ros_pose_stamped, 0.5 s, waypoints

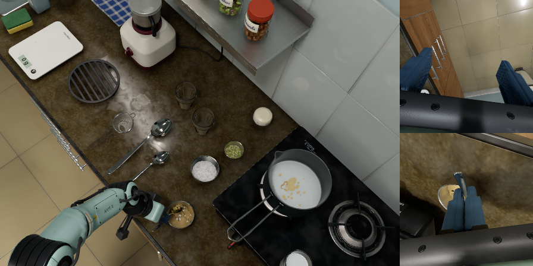R 226 -310 63, -1 -42 -91, 37 84 -39, 6. L 244 192 359, 0 0 -100, -36 93 0, 94. Camera -56 -373 1250, 43 -2 -90, 6 -100 5
right_pose: {position: {x: 0.2260, y: -0.3100, z: 0.0634}, orientation: {x: 0.186, y: 0.959, z: -0.212, w: 0.037}}
right_gripper: {position: 0.0061}
left_pose: {position: {x: 0.2439, y: 0.1916, z: 0.3591}, orientation: {x: -0.181, y: 0.983, z: 0.000, w: 0.001}}
left_gripper: {position: 0.0940}

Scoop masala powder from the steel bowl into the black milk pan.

right_pose: {position: {x: 0.2342, y: -0.3115, z: 0.0654}, orientation: {x: 0.450, y: 0.865, z: -0.179, w: 0.131}}
right_gripper: {position: 0.0001}
left_pose: {position: {x: 0.2447, y: 0.1916, z: 0.3586}, orientation: {x: -0.181, y: 0.983, z: 0.000, w: 0.001}}
